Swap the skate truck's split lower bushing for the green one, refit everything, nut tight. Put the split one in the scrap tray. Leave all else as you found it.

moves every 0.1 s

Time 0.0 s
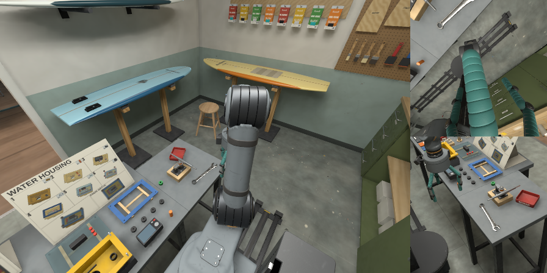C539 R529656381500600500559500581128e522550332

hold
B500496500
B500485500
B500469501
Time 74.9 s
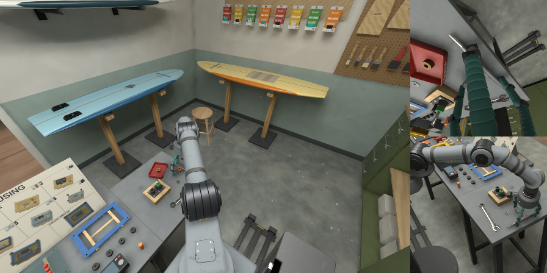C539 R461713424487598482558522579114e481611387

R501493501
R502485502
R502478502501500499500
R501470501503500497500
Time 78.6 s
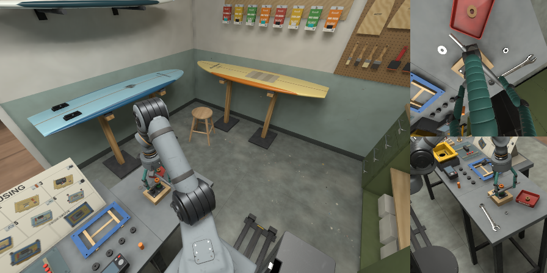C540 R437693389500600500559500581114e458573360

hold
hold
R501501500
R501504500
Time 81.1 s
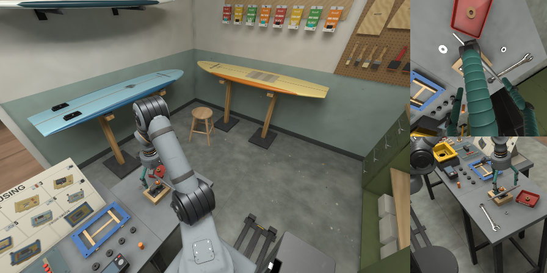C539 R437690389500600500559500581128e459570359

hold
hold
R500493500500499500460
R498486500500499500460
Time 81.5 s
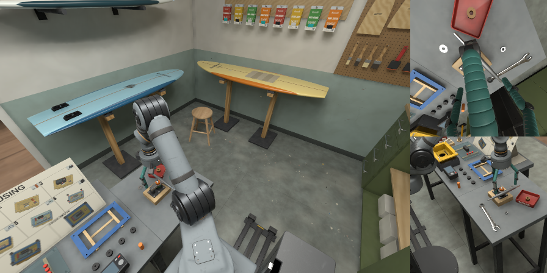C540 R437688389500600500559500581128e460570358

R493482501500496500460
R486484502500492500500
R472492504500484500500
R460501505500477500500
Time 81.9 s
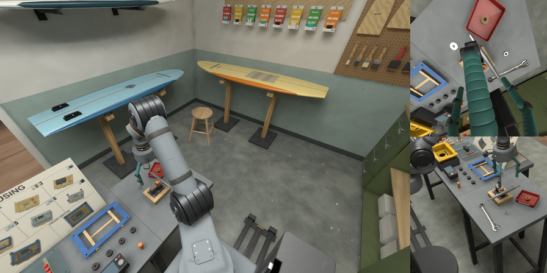C539 R428682390500600500543500590121e457569356

R452506507500473500460
R451508507500473500460
R459517506500477501460
R469527505501482501460
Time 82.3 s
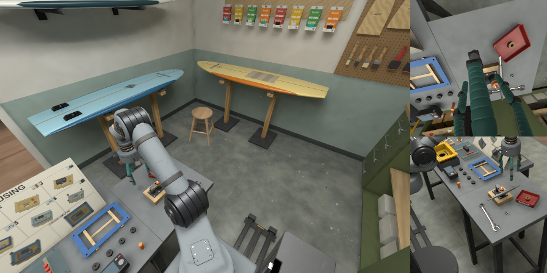C539 R410688393501600499508501600086e444579358

R483537503501490501460
R493541502501496501460
R499533501501500501463
R501521501
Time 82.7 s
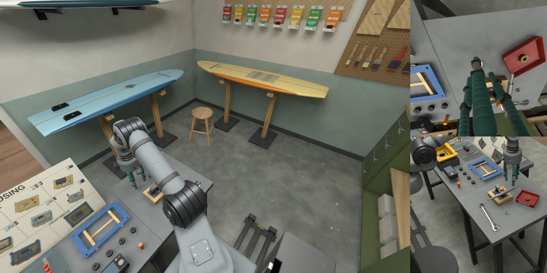C540 R406703393501600500501500600050e438591361

R501510500
hold
hold
hold
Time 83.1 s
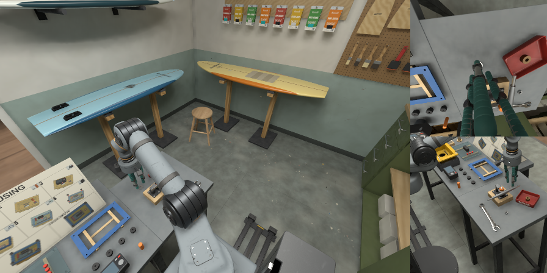C539 R407705393500600500501500600035e438592361

R500504500
R500509500
R500516501
R500519501
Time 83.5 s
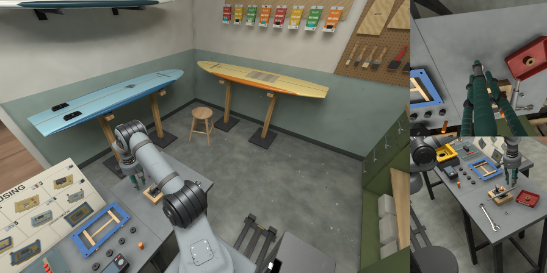C539 R407710393500600500502500600035e437595362

R500515500
R500509500
hold
hold
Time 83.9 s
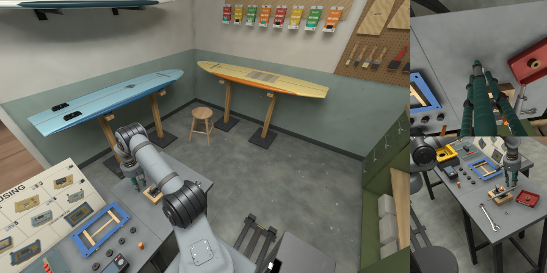C539 R406713393500600500502500600035e436598363

R500501500500500500478
hold
hold
hold
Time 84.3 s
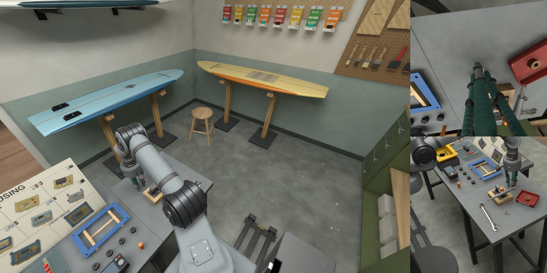C539 R406713393500600500502500600026e436598363

hold
hold
R500499500
R500493500
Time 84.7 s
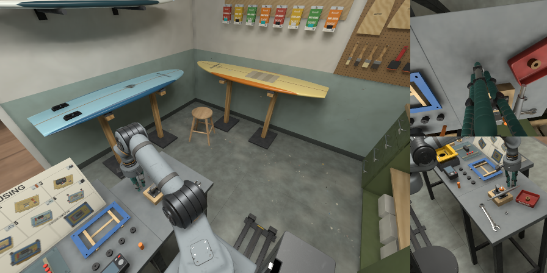C539 R407713393500600500502500600025e436598363

R500484500
R501470500
R502458499500499500500
R509452498500496500500
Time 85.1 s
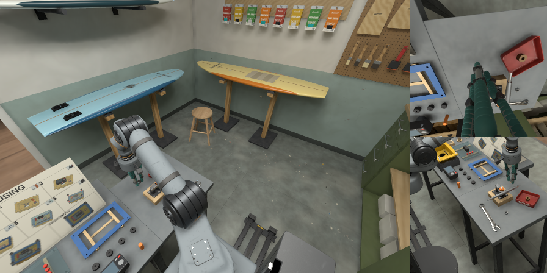C539 R407698393500600501500499600025e439589361

R518454496499492500500
R532464494499487499500
R544475492499482499500
R548483491499480499500
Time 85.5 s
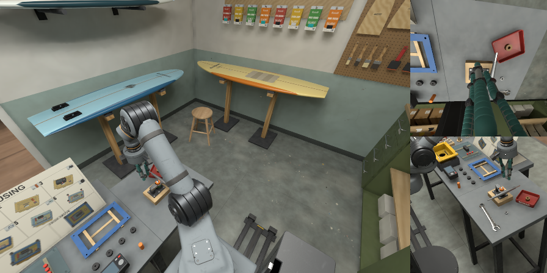C539 R422684391499600501478499598025e451574356

R547488491499481499500
R537497492499485499500
R525506495499489499500
R512512498
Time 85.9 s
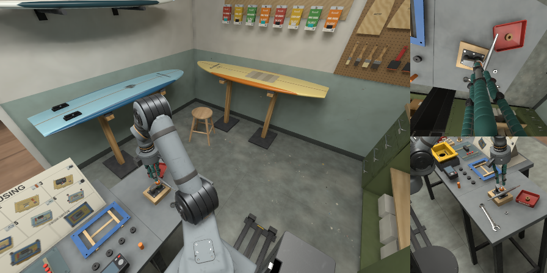C539 R436684388500600500459500591025e461567355

R504515499
R500510500
hold
hold
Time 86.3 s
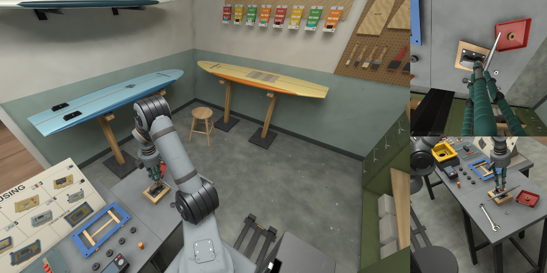C539 R436687388500600500459500591025e461569357

hold
R500502500
R500505500
R500506500
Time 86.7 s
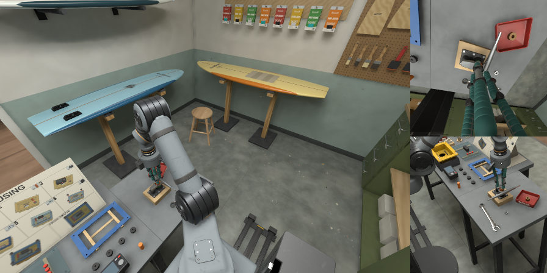C539 R436688388500600500459500591025e460570357

R500505500
R501503500
hold
hold
R501503500
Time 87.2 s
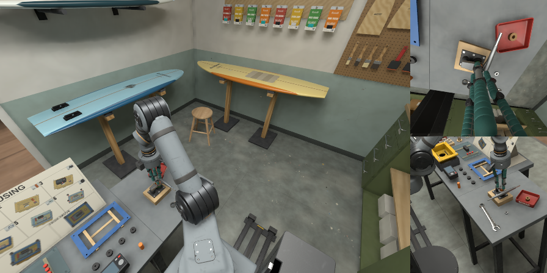C539 R436689388500600500459500591025e460570358

R501505500
R501506500
R501506500
R501504500
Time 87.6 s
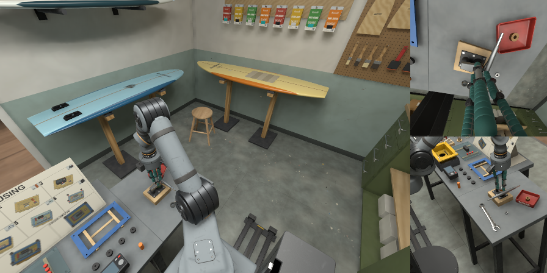C539 R436692388500600500459500591025e459572359

hold
hold
R501500500500500500510
R501499500
R501498500
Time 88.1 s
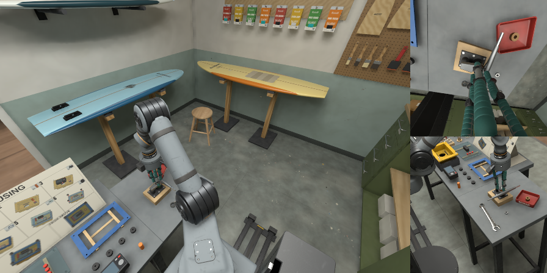C539 R436692388500600500459500591030e460572359

R500496500
R499492500
R500487500500499500500
R503481502500497500500
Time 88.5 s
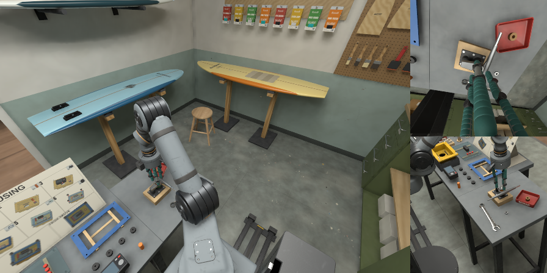C539 R436689388500600500459500591036e461570358

R509480505500495500500
R518488512500489500500
R528499518500483500500
R536506523500478500500
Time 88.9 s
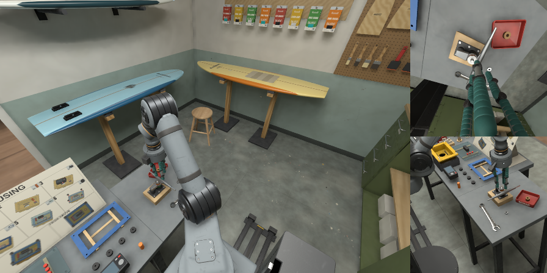C539 R444683393500600500445500583036e467567358

R539510525500476500500
R535518522500479500500
R527527516500484500500
R515535509501491500500
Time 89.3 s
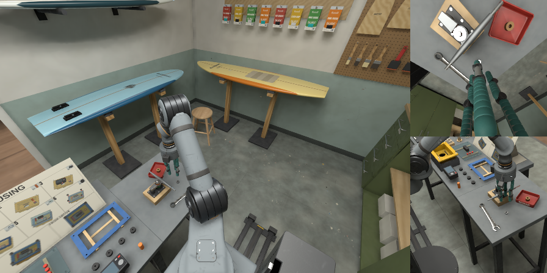C539 R458691402500600499422500563036e476573367

R505538504501497500500
R500530501
R499519500e498514506
R500509500501500500500e501507501
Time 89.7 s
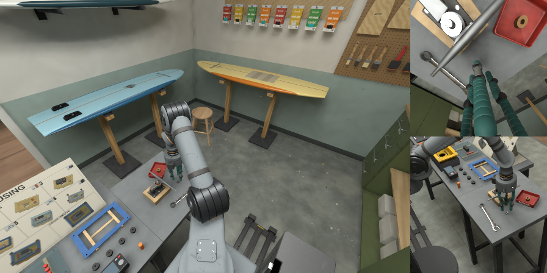C540 R460704403500600500420500560036e475582372

R501502500
hold
hold
R499504500500494500500
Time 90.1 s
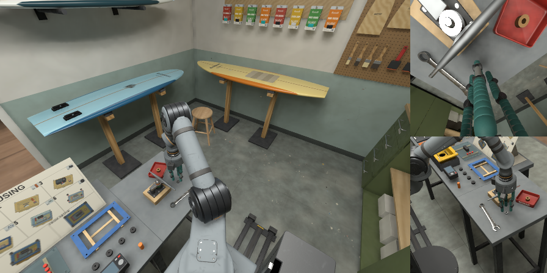C539 R460704403500600500420500560036e475582372

R499508500500489500500
R500514500500487500500
R500517500500488500500
R500515500500492500500
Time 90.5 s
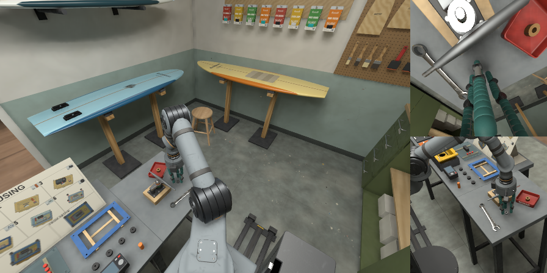C539 R460710403500600500411500545036e474586374

R500509500
R500504500
hold
hold
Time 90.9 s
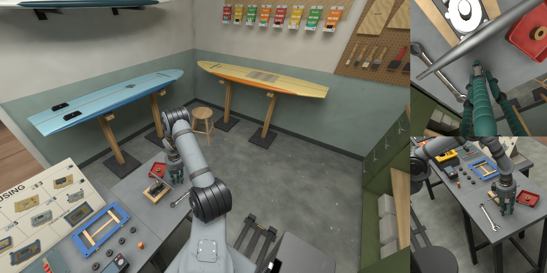C539 R460712403500600500410500543036e474588375

hold
R500500500500500500472
hold
hold
hold
